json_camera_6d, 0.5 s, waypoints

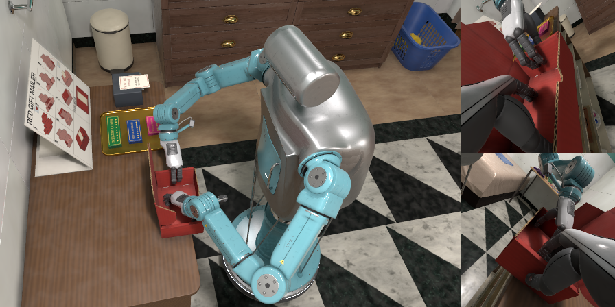R -189 78 1443, -6 71 70, 19 70 -69, 14, tips 16 33 123, 21 62 125, 4 63 124. L -162 198 1382, -11 60 79, 72 60 -36, 96, tips 16 10 122, 22 -106 124, 4 -106 125. Base. Camera 1234, 8 -62 -78
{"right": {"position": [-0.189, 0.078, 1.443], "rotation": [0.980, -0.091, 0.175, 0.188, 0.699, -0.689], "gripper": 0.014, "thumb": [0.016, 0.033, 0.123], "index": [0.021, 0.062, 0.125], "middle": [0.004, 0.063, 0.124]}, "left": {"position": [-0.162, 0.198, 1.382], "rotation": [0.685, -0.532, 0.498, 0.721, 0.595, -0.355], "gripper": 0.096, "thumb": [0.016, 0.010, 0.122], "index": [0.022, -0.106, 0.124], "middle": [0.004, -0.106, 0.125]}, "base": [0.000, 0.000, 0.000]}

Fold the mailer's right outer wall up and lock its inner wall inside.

{"right": {"position": [-0.190, 0.073, 1.441], "rotation": [0.979, -0.097, 0.179, 0.201, 0.611, -0.765], "gripper": 0.000, "thumb": [0.019, 0.068, 0.107], "index": [0.020, 0.040, 0.117], "middle": [0.005, 0.050, 0.120]}, "left": {"position": [-0.160, 0.205, 1.391], "rotation": [0.683, -0.540, 0.491, 0.725, 0.584, -0.366], "gripper": 0.096, "thumb": [0.019, 0.007, 0.123], "index": [0.022, -0.106, 0.124], "middle": [0.004, -0.106, 0.127]}, "base": [0.000, 0.000, 0.000]}
